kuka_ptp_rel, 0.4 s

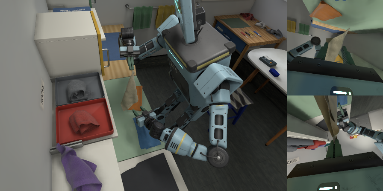R joints 65 17 -16 129 81 -98 -7, 399 -48 375, 12 84 -54, -99 14 0, 2. L joints 46 56 -51 120 112 -31 -64, 392 94 155, 16 -94 -30, 98 17 0, 43. Torso joints 444. Base. Camera 657 667 1012, -30 -59 -75, -93 35 10

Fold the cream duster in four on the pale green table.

R: PTP_REL {A1 -0.37, A2 -0.09, A3 -1.76, A4 3.44, A5 -7.30, A6 1.31, A7 6.35}
R: GRIP(0.0)
L: PTP_REL {A1 -3.00, A2 0.27, A3 1.39, A4 0.97, A5 1.22, A6 2.87, A7 -1.88}
